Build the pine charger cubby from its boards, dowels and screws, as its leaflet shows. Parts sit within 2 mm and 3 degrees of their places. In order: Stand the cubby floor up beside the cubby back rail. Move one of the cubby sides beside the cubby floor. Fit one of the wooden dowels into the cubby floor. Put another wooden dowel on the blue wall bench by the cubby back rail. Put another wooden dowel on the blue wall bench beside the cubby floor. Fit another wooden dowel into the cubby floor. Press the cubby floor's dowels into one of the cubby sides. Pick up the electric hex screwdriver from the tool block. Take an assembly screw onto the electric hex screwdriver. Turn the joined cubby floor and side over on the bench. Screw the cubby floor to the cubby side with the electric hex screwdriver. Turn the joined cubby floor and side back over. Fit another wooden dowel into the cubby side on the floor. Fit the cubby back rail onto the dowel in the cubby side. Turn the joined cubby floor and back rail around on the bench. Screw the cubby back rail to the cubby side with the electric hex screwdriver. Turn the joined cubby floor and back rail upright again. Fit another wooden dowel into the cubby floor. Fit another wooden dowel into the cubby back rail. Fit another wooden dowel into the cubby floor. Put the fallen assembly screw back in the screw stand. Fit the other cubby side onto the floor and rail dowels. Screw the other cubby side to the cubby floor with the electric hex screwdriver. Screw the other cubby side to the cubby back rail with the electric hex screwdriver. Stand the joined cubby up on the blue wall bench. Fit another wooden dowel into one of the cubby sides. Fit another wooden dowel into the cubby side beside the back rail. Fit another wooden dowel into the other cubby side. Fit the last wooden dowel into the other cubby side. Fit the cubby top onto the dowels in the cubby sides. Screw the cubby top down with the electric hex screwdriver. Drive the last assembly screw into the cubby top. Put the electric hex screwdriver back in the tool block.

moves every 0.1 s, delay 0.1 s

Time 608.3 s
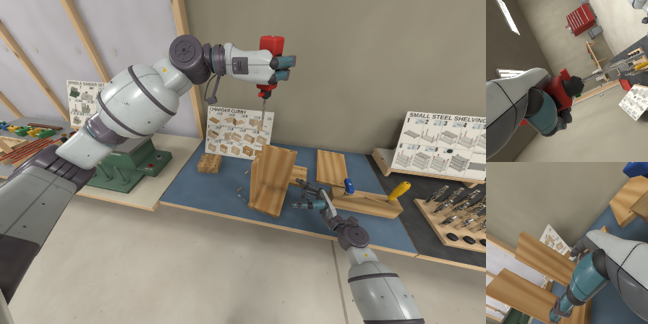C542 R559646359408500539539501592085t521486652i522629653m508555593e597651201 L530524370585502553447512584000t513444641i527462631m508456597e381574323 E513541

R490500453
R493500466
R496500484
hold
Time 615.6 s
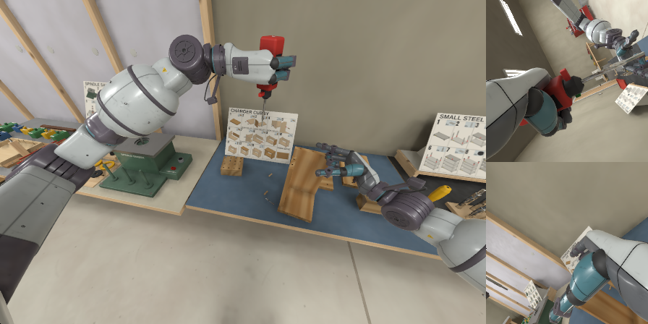C542 R569591354406500534534496594085t521486652i522629653m508555593e660580212 L530524370584503554447512584000t513444641i527462631m508456597e381574323 E513541

R543506489499501499500e510465484
R542505488499501500500e509465484
R542505486499501500500
R540503485499501500500
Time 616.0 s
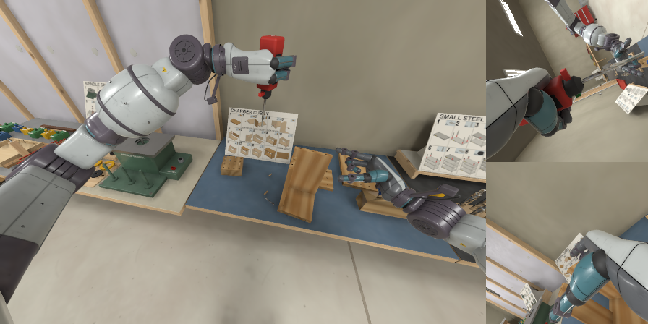C542 R587594350407501536535497593085t521486652i522629653m508555593e664566205 L530524370584503554447512584000t513444641i527462631m508456597e381574323 E513541

R538503484499501500500e503479481
R534502484499501501500e502481485
R531502485499501501500e502482484
R526502486499501501500
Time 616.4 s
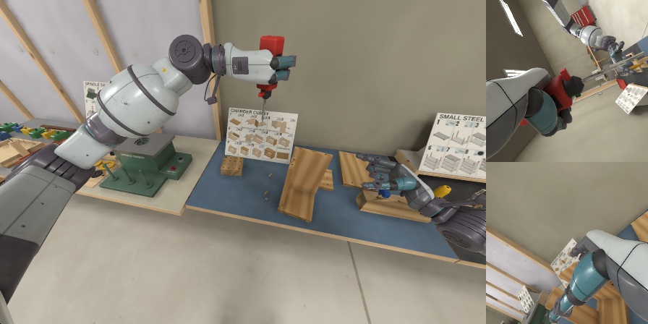C542 R603595343407501537537498593085t521486652i522629653m508555593e666557198 L530524370584503553447512584000t513444641i527462631m508456597e381574323 E513541

R522500488
R516501490499500501500
R512501493
R507500496
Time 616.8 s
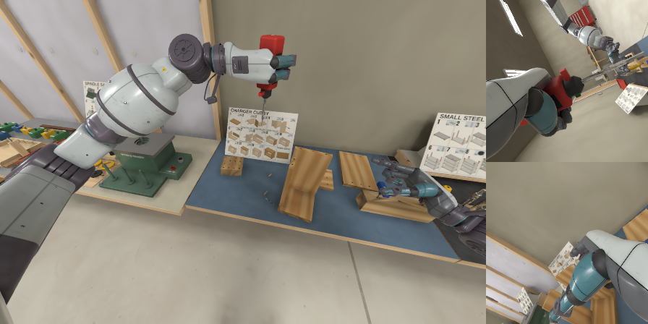C542 R612595338408500538538500592085t521486652i522629653m508555593e666553192 L530524370584503553447512584000t513444641i527462631m508456597e381574323 E513541

hold
hold
hold
R500500500
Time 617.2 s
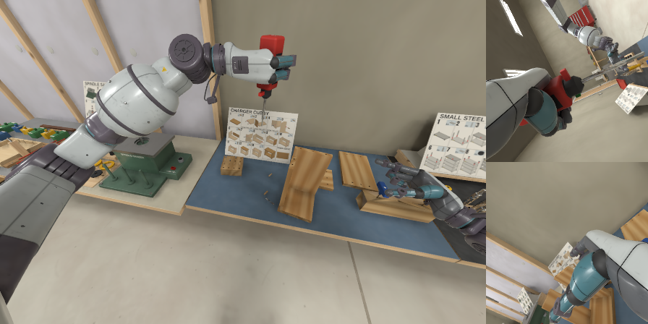C542 R614595337408500538538501592085t521486652i522629653m508555593e666552191 L530524370584503554447512584000t513444641i527462631m508456597e381574323 E513541

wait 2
R483500500499504500500t500508502i499497501
R466499500497508500500t500512502i499494502
R457499499496509499500t500514501i500490501
R463499499497508499500t500511500i500489501
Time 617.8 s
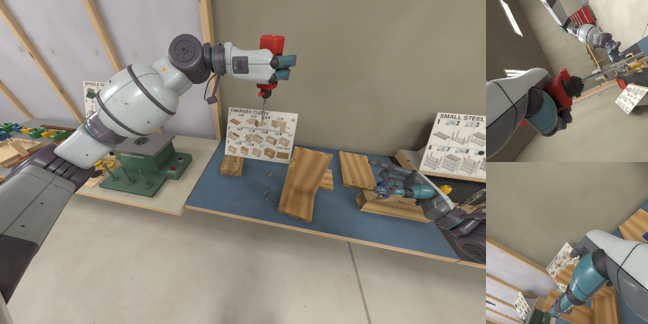C542 R605595337410501544544503590074t521495654i521625654m508555593e666552190 L530524370584503553447512584000t513444641i527462631m508456597e381574323 E513541

R469500499497506499500t500509500i500490500
R473500500497506499500t500509500i500490500
R473499500497506499500t500509499i500490500
R472500500497506499500t500510493i500489495
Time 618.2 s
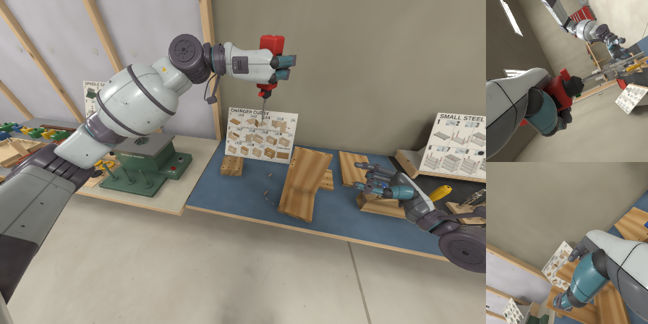C542 R593595338415504552552506585055t521507654i521610655m508555593e666554191 L530524370584503553447512584000t513444641i527462631m508456597e381574323 E513541

R471499500498506499500t501510488i501489490
R471500500497507499500t502510484i502490485e500504515
R470500500497507499500t502506488i503491485e500503520
R464499502496510499500t501506491i502491490e500505531
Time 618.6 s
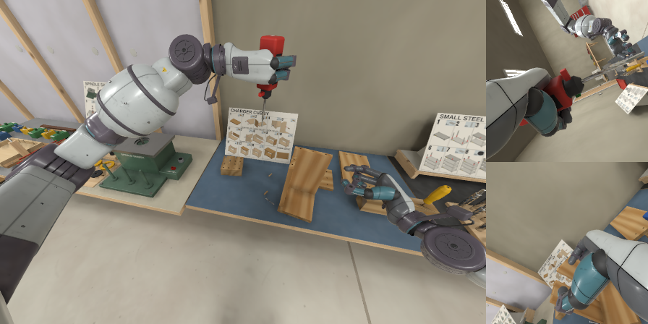C542 R581595338420507559560508580033t523521640i523595642m508555593e666557195 L530524370584503554447512584000t513444641i527462631m508456597e381574323 E513541

R457501504494513498500t501508496i502491496
R458500505493513498500t500510497i501490499
R465501504494511498500t500509499i501490500e495507549
R472500504495510499500i501495500e493496553
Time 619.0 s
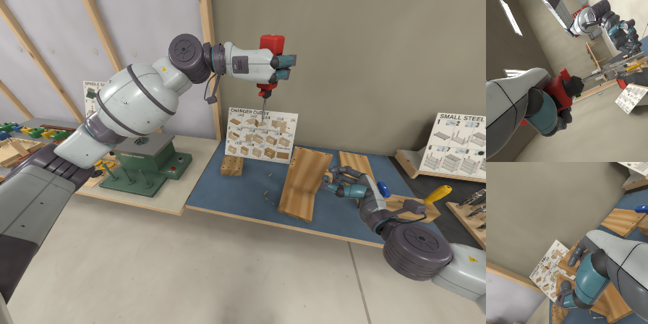C542 R566595340430513571572513568018t524530634i525583635m508555593e665560210 L530524370584503554447512584000t513444641i527462631m508456597e381574323 E513541

R474498505495510499500t500505500i500496500e491490559
R471499507494512498500t500502500i500499500e483491572
R466499509493515497500t500497499i500496499m500500498e473497585
R463497511493517497500t500498500i500499500m501500500e462503592
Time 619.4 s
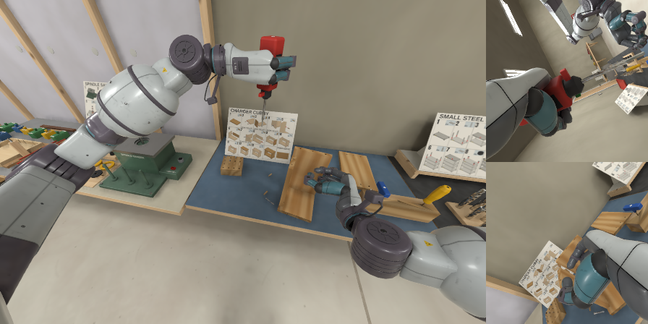C542 R555595343443520579582516555010t524536633i526579635m508555593e661559234 L530524370584503554447512584000t513444641i527462631m508456597e381574323 E513541

R463499511492518498500t500502500m500500501e452510591
R464498512492519498500m500500501
R465497513492519498500t500504500e439507581
R472497510494515498500t500501499i500498499m500500499e447499563
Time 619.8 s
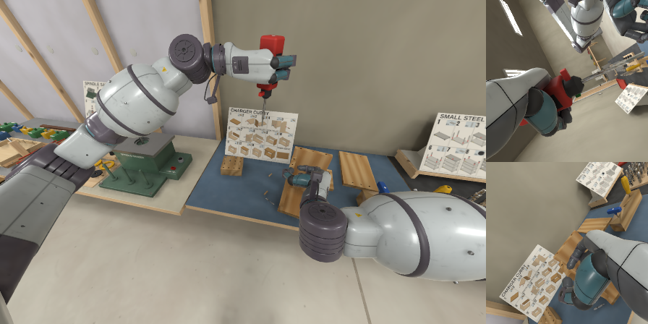C542 R541595348464531588593518532009t524536633i526578635m509554593e645561269 L530524370584503554446512584000t513444641i527462631m508456597e381574323 E513541

R480497507497511499500t500499500i500499500e462493543
R488498505498508499500t500499500e473494528
R490498505498506500500t500501500i500501500e477493522
R487499505497505500500t500502500i500501500m500500501e475477525
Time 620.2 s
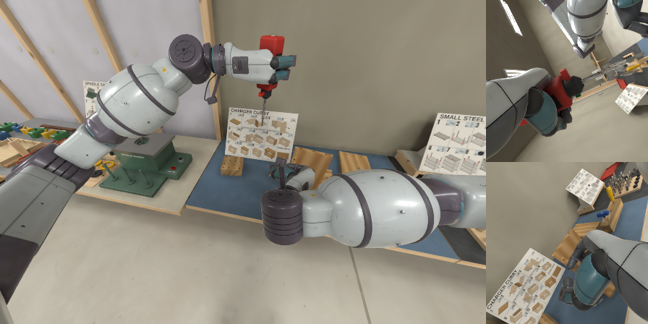C542 R534595351478536590597517517009t524537633i526577635m509554592e628560288 L530524370584503554447512584000t513444641i527462631m508456597e381574323 E513541

R486500504497505500500e468448531
R485499506497508498500e454425537
R480500509494513497500e435422540
R473500512492517497500e422434538
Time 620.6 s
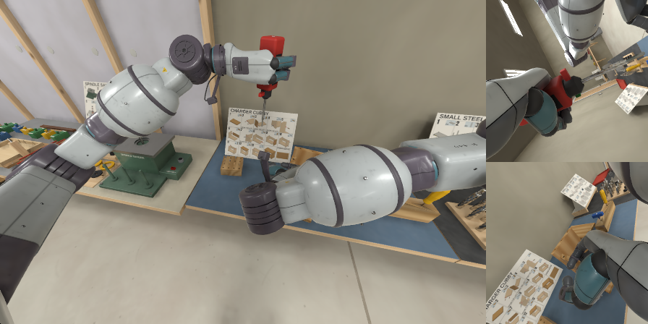C542 R529595353486539591598517508007t524538633i526578635m509554593e615542300 L530524370584503553447512584000t513444641i527462631m508456597e381574323 E513541

R469504513491519498500e421454531
R470509514490519498500e430472523
R474515516490519498500e437488518
R479525516491518498500e443499515
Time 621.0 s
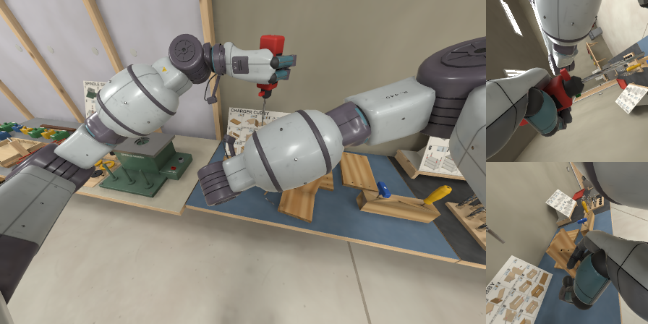C542 R519598359510549586597514481007t524538633i526578635m509554593e585522314 L530524370584503554447512584000t513444641i527462631m508456597e381574323 E513541

R487538516492516498500e445502512
R494546516493514499500
R502550515494512499500e484542508
R509554512495510500500e498555506
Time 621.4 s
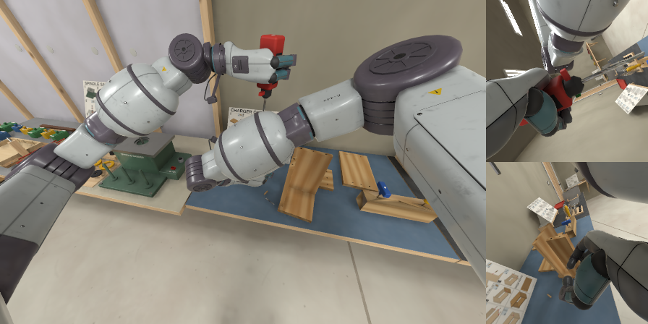C542 R515614365530557576590508458007t524538633i526578635m509554593e564523319 L530524370584503554447512584000t513444641i527462631m508456597e381574323 E513541

R512555512496508500500e501557503
R511556512496508500500e501559500
R510554513496508499500e500559497
R510554512497508499500e497557495
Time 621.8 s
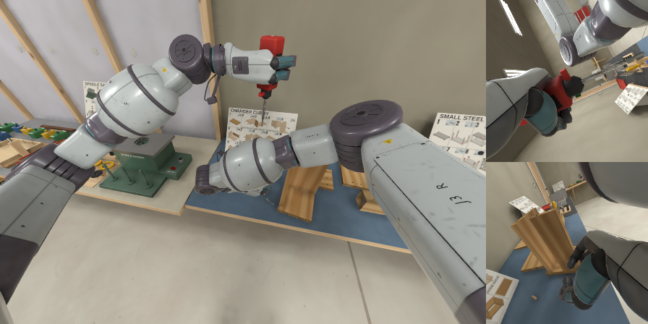C542 R520637370541562567584504445007t524538633i526578635m509554593e562547321 L530524370584503554446512584000t513444641i527462631m508456597e380574323 E513541

R510555511497507499500e495556493
R509551511498506500500e494552491
R506543507499504500500e495544490
R503532503e497533491
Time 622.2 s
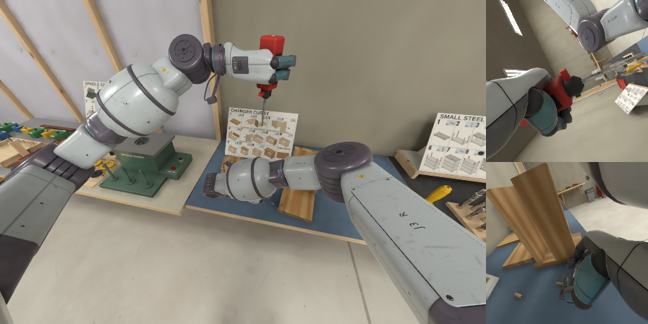C542 R524659374549564559577500436007t524538633i526578635m509554593e560569318 L530524370584503554446512584000t513444641i527462631m508456597e381574323 E513541

R501516500e500517495
R501504500
hold
hold
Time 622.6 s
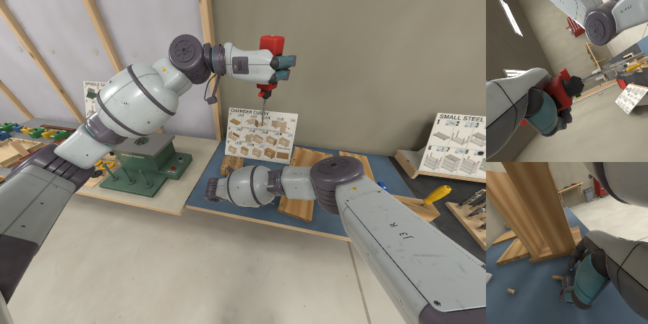C542 R525665374549564559577500436007t524538633i526578635m509554593e559578316 L530524370584503554447512584000t513444641i527462631m508456597e381574323 E513541

R500500500
hold
R505502505499501500500e503505498
R511505511e507511496
R515507513500502501500e507511496
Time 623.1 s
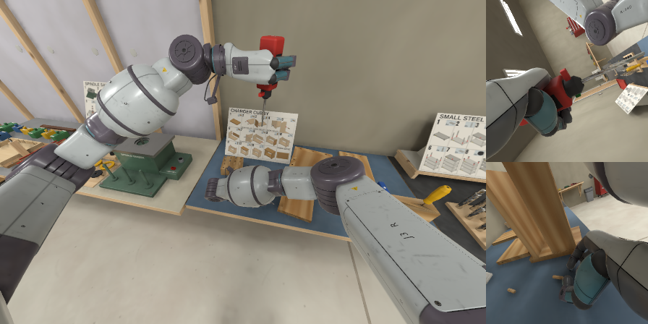C542 R525665375549564559577500436007t524538633i526578635m509554593e559579316 L530524370584503554447512584000t513444641i527462631m508456597e381574323 E513541

R514509512
R509509509
R503510503e499511496
R499507500500500500500e500510496
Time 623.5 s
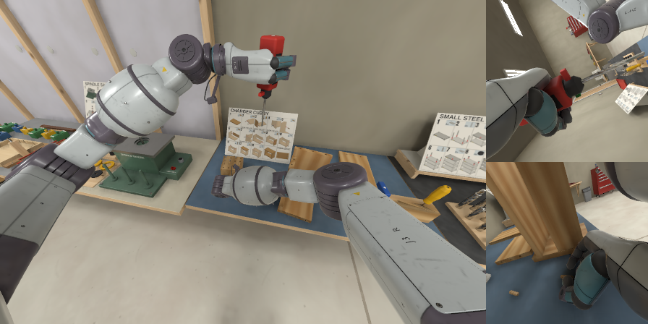C542 R531669379550565558576500435007t524538633i526578635m509554593e561582314 L530524370584503554447512584000t513444641i527462631m508456597e381574323 E513541

hold
hold
hold
hold
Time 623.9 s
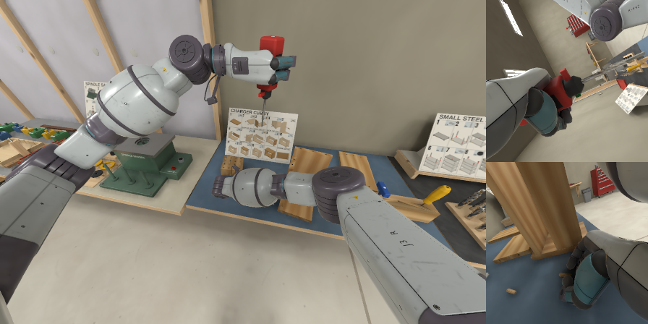C542 R531670380550565557576499434007t524538633i526578635m508554593e561585314 L530524370584503554447512584000t513444641i527462631m508456597e381574323 E513541

R501503500m500500499
R501504500
hold
hold
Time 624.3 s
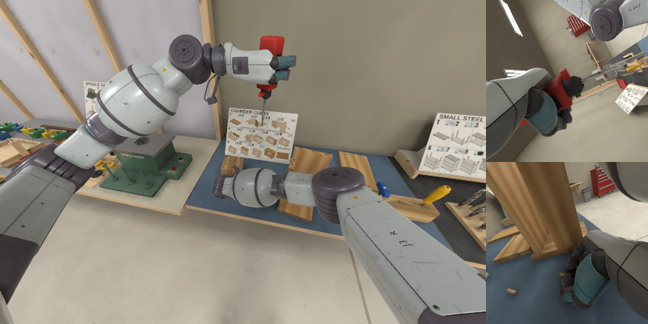C542 R531671380550565557575500434007t524538633i526578635m508554593e561585314 L530524370584503554447512584000t513444641i527462631m508456597e381574323 E513541

hold
Rt500503500i500497500
Rt500504500i501495500
Rt500504500m500500501
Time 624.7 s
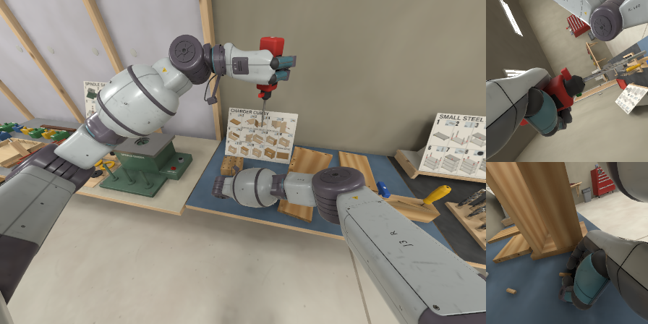C542 R531671380550565557576499435007t524539633i526577635m508554592e561585314 L530524370584503554447512584000t513444641i527462631m508456597e381574323 E513541

Rt499503500i500495500
Rt499503500i500495500
Ri500495500
Rt500503500i501495500
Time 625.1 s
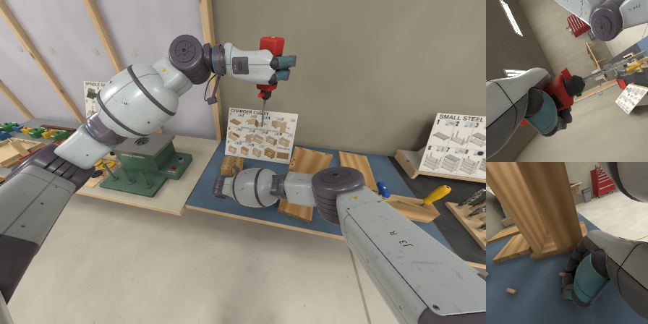C542 R531671380550565557576499434000t525543633i527572636m508554593e560585314 L530524370584503554447512584000t513444641i527462631m508456597e381574323 E513541

Rt500504500i501495500
Rt499504500
Rt499499500i500499499
Rt499501499i500497498m500500498
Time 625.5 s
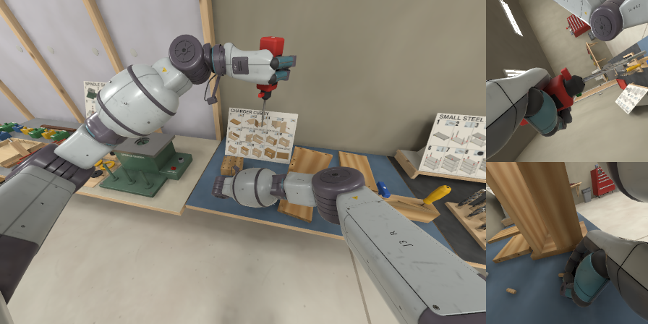C542 R531671380550565557576499434000t525545633i528567637m508554593e560585314 L530524370584503554447512584000t513444641i527462631m508456597e381574323 E513541

Rt500502498i501496497m501499496
hold
R501504501t500504498m501500496
Ri500496498m500500496
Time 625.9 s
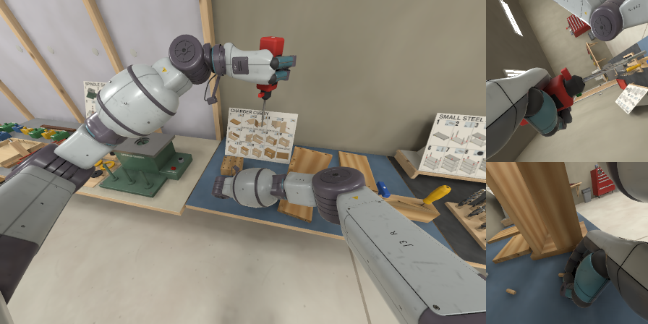C542 R531671379550565557576499435000t525545633i528567636m508554591e561585314 L530524370584503554447512584000t513444641i527462631m508456597e381574323 E513541

Rt500504499m500500496
hold
Rm500500496
hold
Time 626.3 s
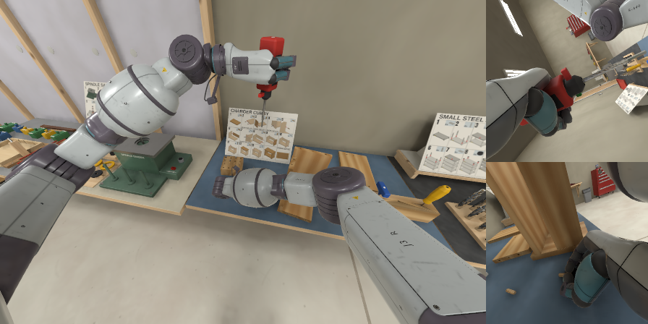C542 R531671380550565557576499435000t525545633i527567636m508555588e561585314 L530524370584503554447512584000t513444641i527462631m508456597e381574323 E513541

hold
Rm501500496
hold
hold
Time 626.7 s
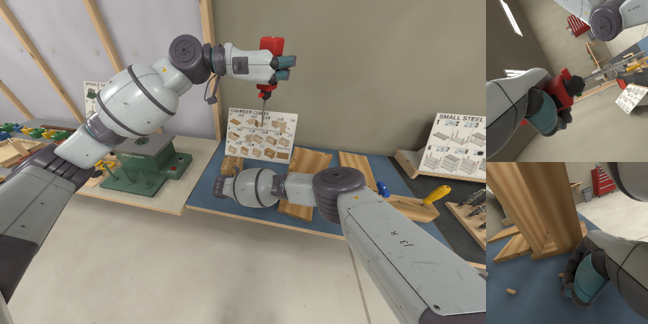C542 R531671380550565557576500435000t525545633i527567636m508556585e561585314 L530524370584503554447512584000t513444641i527462631m508456597e381574323 E513541

R500501501t500506498i501494497
R499498501t500508496i502491495m500500498
R499495501m500500497
R500492500i502492495
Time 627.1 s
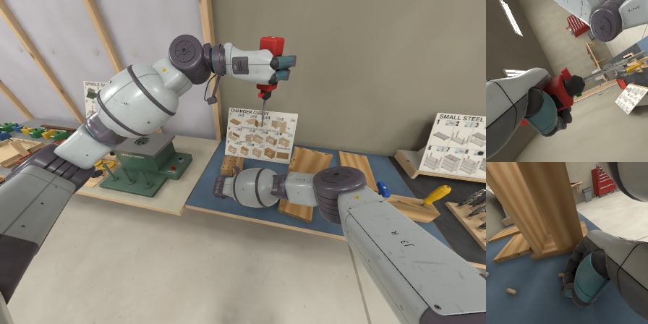C542 R531670380550565557576500435000t525545633i527567636m509556582e561584313 L530524370584503554447512584000t513444641i527462631m508456597e381574323 E513541

R501492499t500505498i501494497m500500498
R501492499t500504498i500495497e500489504
R500493499e498486505
R500493500e498486505
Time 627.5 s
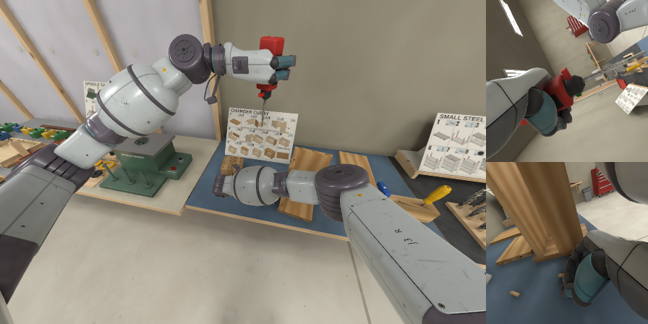C542 R531667379550565558576500435000t524545633i528567636m509556579e562582314 L530524370584503553447512584000t513444641i527462631m508456597e381574323 E513541

R499496500i501495497
hold
R500499500m500500501
hold
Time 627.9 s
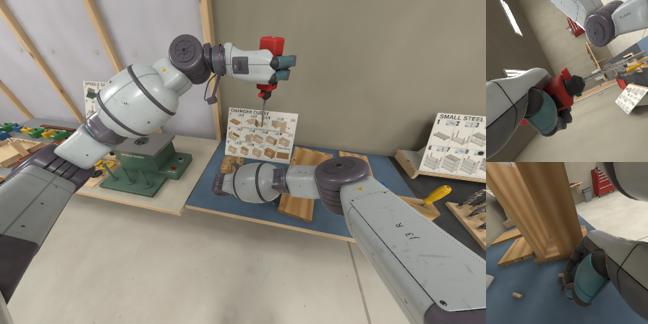C542 R531665379550565558576500435000t524545633i527567636m509556579e561578315 L530524370584503554447512584000t513444641i527462631m508456597e381574323 E513541

hold
hold
E492500
E469500
E439500
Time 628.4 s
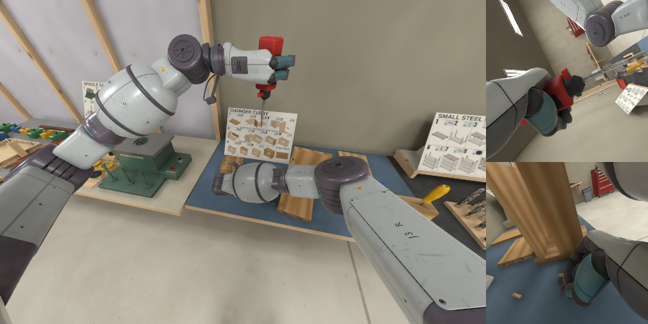C542 R529665380549565558577500436000t524545633i527567636m509556580e560578316 L528524371584503555445512583000t513444641i527462631m508456597e380574321 E512541

E416500
E414500
E435500
hold
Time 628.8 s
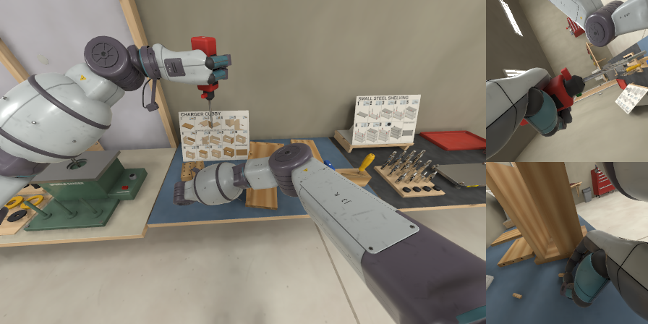C542 R481665382529565571593500462000t524545633i527567636m509556580e530578331 L483524373563503578423512562000t513444641i527462631m508456597e357574280 E494541

hold
hold
hold
hold
hold
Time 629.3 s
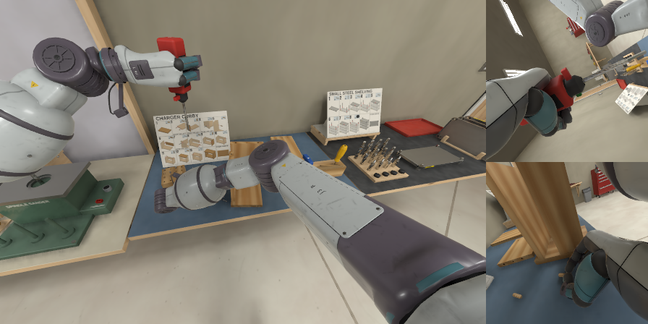C542 R467665380522565573596500471000t524545633i527567636m509556580e521578333 L470524371556503583417512555000t513444641i527462631m508456597e352574268 E489541

L483500496
L465500492
L453499490
L454499490
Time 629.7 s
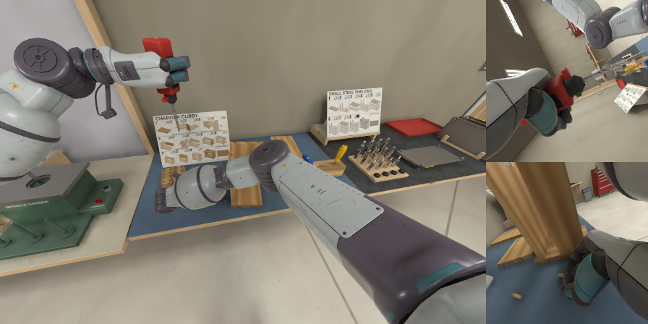C542 R467665380522565573596500471000t524545633i527567636m509556580e521578333 L461524369556503583417512555000t513443641i527462631m508456597e350575263 E489541

L455499491
L457500492
L457500492500501500500
L459500492
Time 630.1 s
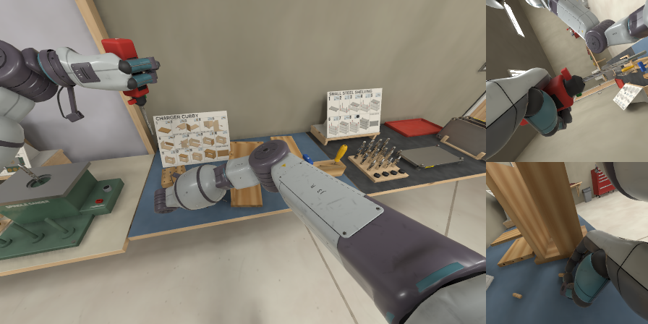C542 R467665380522565573596500471000t524545633i527567636m509556580e521578333 L443524365556503583417512555000t513443641i527462631m508456597e345576252 E489541

L472499494
hold
L500499500
hold
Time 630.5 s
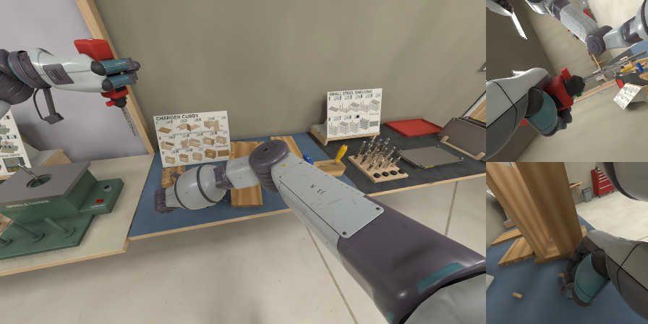C542 R468665380522565573596500471000t524545633i527567636m509556580e521578334 L434524363557502582418512556000t513443641i527462631m508456597e343577246 E489541

hold
hold
L498499500
hold
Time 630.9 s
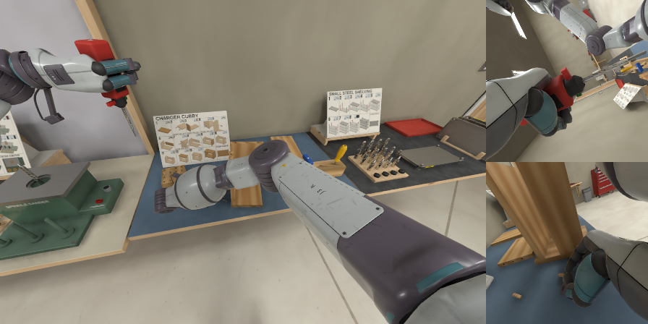C542 R467665380522565573596500471000t524545633i527567636m509556580e521578333 L434524363556502582418512556000t513443641i527462631m508456597e342577246 E489541

hold
hold
R500485499500503504500e502481506
R500472497500506509500e505463512
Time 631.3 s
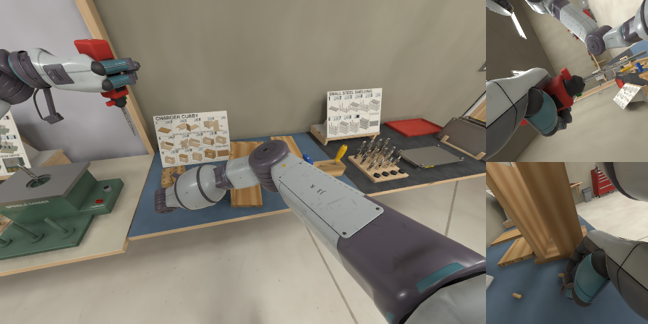C542 R467665380522565573595500470000t524545633i527567636m509556580e521578333 L434524364556502583418512556000t513443641i527462631m508456597e342577246 E489541

R501468496500508513500i501494497e511460513 L500499499
R502477494499510515500t501505498m500500499e519476510 L501500499499500501500
R502480495500511516500t501506498i502493496e524487509
R501481495499512517500t501507497i502492495
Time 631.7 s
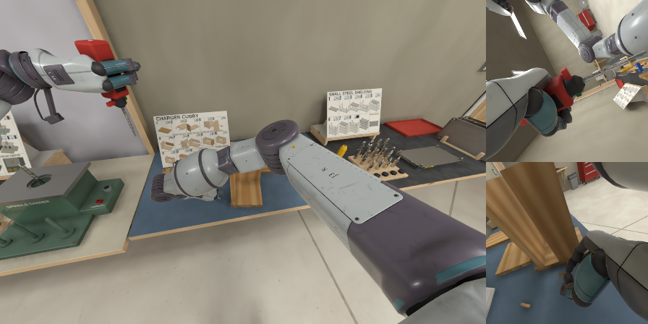C542 R467654378518568571590518459000t524545633i527567636m509556579e525566338 L434524364556502582418512556000t513443641i527462631m508456597e342577246 E489541

R501482495499511517500t501508497i502491495
R501479496500511517500t501509496i501491494
R502481495500511517500
R502481495500511517500
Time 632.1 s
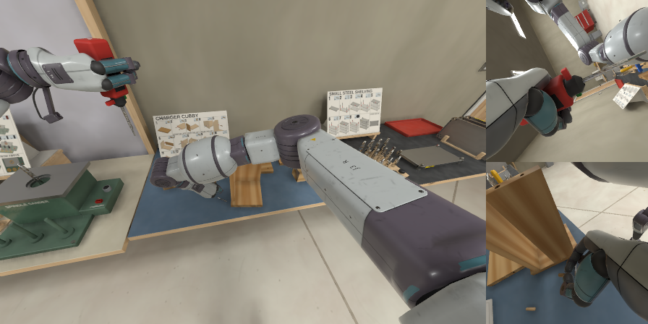C542 R467646375513571569575538446000t525545634i528567636m509556579e537563340 L434524363556502582418512556000t513443641i527462631m508456597e342576246 E489541

R501481495500511516500 L500500500
R501481495500511516500
R501482495500511517500
R502482495500511517500
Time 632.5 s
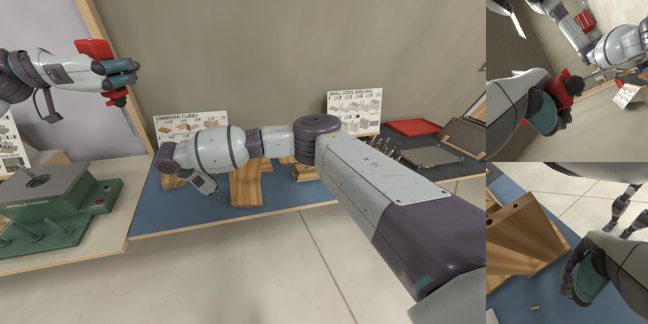C542 R467638373507573568555554436000t525545634i527567636m509556579e548562342 L434524363556502582418512556000t513443641i527462631m508456597e342577246 E489541

R502481494500511517500e530498500
R501481494500510517500
R501481495500510517500
R502483495499511517500
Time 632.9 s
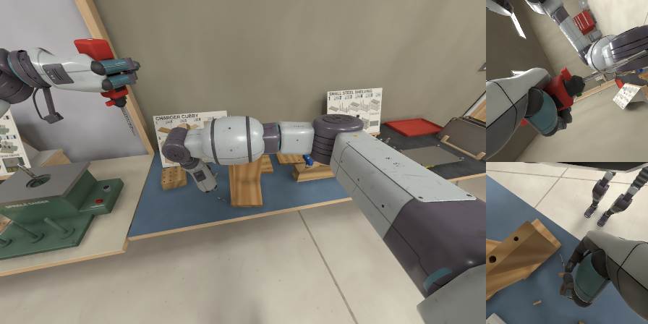C542 R467631371500573568530565430000t525545634i527567636m509556579e560561342 L434524363557502582418512556000t513443641i527462631m508456597e342577246 E489541

R502482495499511517500
R502482496500510516500
R502481496500510516500e528512493
R503482497499511517500
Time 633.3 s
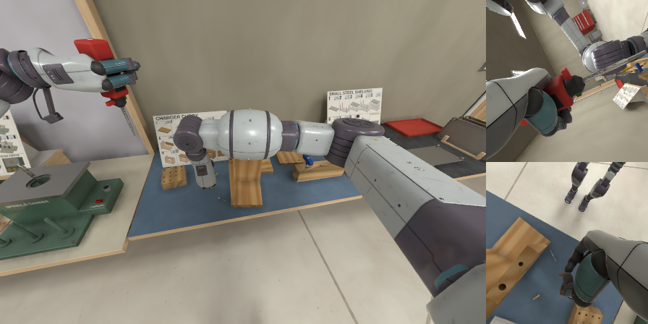C542 R467623369494572569503569428000t525545634i527567636m509556579e572563340 L434524363557502582418512556000t513443641i527462631m508456597e342577246 E489541

R504482499499511517500
R504481500499510517500
R505481502498510517500
R506481504497510517500
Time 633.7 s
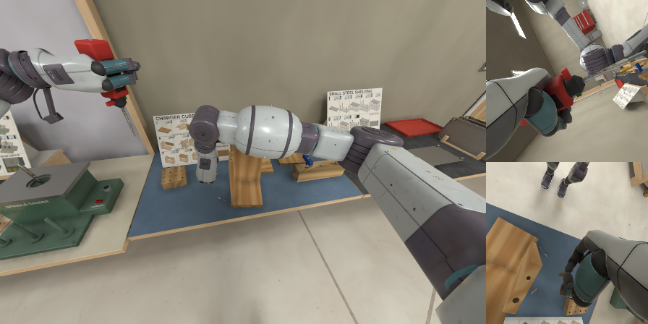C542 R468615369488571569476565428000t525545634i527567636m509556579e583568337 L434524363557502582418512556000t513443641i527462631m508456597e342577246 E489541

R508481507496510517500
R510480510495510516500
R513480514494509516500
R515480519493508516500
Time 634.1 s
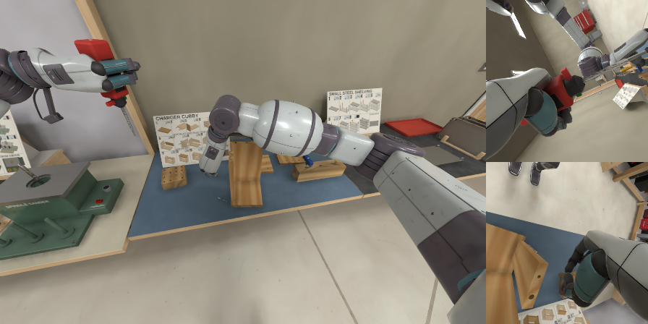C542 R472607372482572567451553431000t525545634i527567636m509556579e595571332 L434524363557502582418512556000t513443641i527462631m508456597e342577246 E489541

R519481526491507516500
R522480533489506515500
R525480538487505514500
R526481540486505514500e513501493
